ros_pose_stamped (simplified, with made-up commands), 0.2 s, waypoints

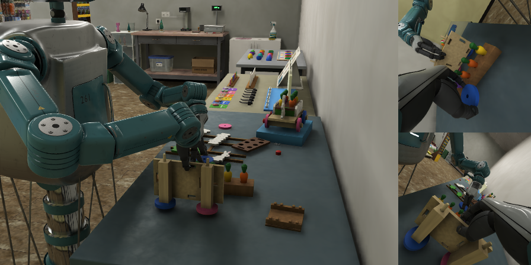R 432 -79 976, -2 21 -98, 3 98 21, 5, tips 18 41 122, 24 62 126, 7 60 125. L 439 113 922, 31 1 -95, -3 100 0, 35, tips 15 -12 124, 16 -80 125, 7 -45 63. Base. Camera 643 -1042 1403, -18 93 -32, 98 19 0
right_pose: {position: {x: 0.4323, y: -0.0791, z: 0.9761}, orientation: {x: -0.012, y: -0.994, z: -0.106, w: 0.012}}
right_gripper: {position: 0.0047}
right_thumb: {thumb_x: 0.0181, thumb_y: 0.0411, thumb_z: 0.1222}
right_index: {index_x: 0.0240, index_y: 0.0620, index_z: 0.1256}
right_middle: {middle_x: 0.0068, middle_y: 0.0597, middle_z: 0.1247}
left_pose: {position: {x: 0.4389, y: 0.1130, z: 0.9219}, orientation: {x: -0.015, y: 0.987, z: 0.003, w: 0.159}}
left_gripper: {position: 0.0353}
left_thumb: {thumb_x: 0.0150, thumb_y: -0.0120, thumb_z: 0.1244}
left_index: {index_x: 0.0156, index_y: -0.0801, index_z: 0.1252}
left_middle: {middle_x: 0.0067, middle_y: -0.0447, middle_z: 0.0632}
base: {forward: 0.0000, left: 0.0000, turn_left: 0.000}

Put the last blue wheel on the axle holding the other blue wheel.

right_pose: {position: {x: 0.4321, y: -0.0792, z: 0.9755}, orientation: {x: -0.013, y: -0.994, z: -0.106, w: 0.013}}
right_gripper: {position: 0.0000}
right_thumb: {thumb_x: 0.0196, thumb_y: 0.0479, thumb_z: 0.1199}
right_index: {index_x: 0.0225, index_y: 0.0564, index_z: 0.1233}
right_middle: {middle_x: 0.0066, middle_y: 0.0573, middle_z: 0.1240}
left_pose: {position: {x: 0.4160, y: 0.1004, z: 0.9679}, orientation: {x: -0.009, y: 0.988, z: 0.002, w: 0.156}}
left_gripper: {position: 0.0203}
left_thumb: {thumb_x: 0.0159, thumb_y: -0.0253, thumb_z: 0.1229}
left_index: {index_x: 0.0166, index_y: -0.0667, index_z: 0.1235}
left_middle: {middle_x: 0.0067, middle_y: -0.0442, middle_z: 0.0636}
